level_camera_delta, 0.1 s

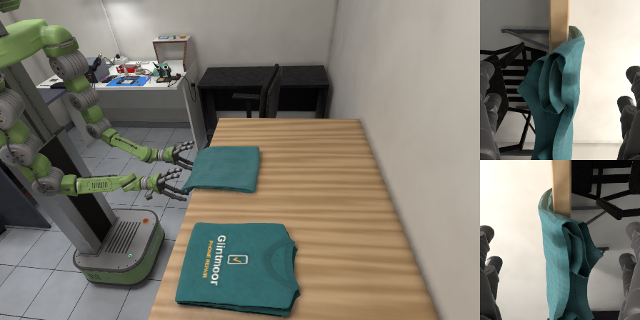R -315 818 824, 99 0 -14, 0 100 1, 126, tips 18 -74 147, 18 74 147, -18 74 147, -18 -74 146. L -288 820 1024, 99 0 -14, 0 -100 -1, 126, tips 18 74 147, 18 -74 147, -18 -74 147, -18 74 147. Base. Camera 809, -4 64 77, 100 7 0

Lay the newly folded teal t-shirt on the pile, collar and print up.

R520501498500500500500t500500500i500500500m500500500r500500500 L520500498500500500500t500501500i500500500m500500500r500500500
